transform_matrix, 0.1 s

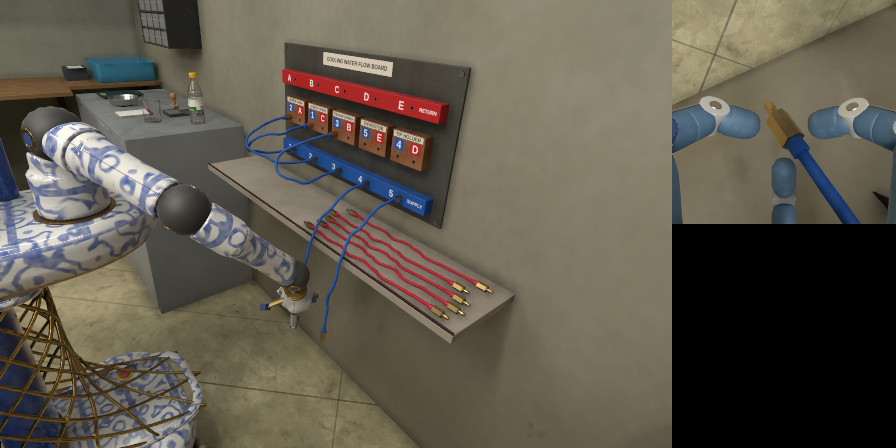R 522 -202 538, 31 42 -85, 60 61 52, 36, tips 0 -26 132, 23 13 132, -23 13 132. Base. Camera 7 -992 1314, 56 69 -46, 79 -61 4
matrix: -0.737 0.600 0.311 0.522 0.672 0.606 0.425 -0.202 0.066 0.522 -0.850 0.538; gripper: 0.036; thumb: 0.000 -0.026 0.132; index: 0.023 0.013 0.132; middle: -0.023 0.013 0.132
base: 0.000 0.000 0.000

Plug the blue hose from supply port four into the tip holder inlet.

matrix: -0.735 0.600 0.315 0.527 0.675 0.606 0.421 -0.197 0.062 0.522 -0.851 0.535; index: 0.022 0.012 0.132; middle: -0.022 0.013 0.132
